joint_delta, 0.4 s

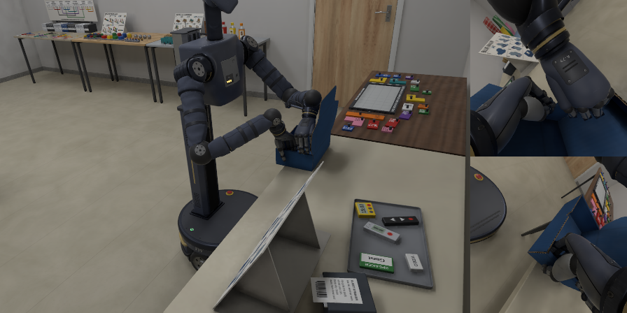R joints 26 31 -42 115 53 -83 -48, 423 -91 780, 25 -16 -96, -9 98 -19, 9, tips 14 36 124, 20 61 125, 4 59 123, -12 58 120, -28 59 109. L joints 44 7 -48 87 58 -75 -37, 499 -92 831, 9 -6 -99, -3 100 -6, 0, tips 12 -43 124, 21 -48 125, 4 -50 125, -12 -47 121, -27 -49 109. Torso joints 651. Base. Camera 987 -1339 1543, -48 73 -48, 85 52 -6

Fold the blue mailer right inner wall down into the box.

R504499501493505500496499t501501500i500499500m500499500r500501500l500501500 L489498494467502508482501t503493498i499504499m500503500r500500500l499499500 T499 B500500500
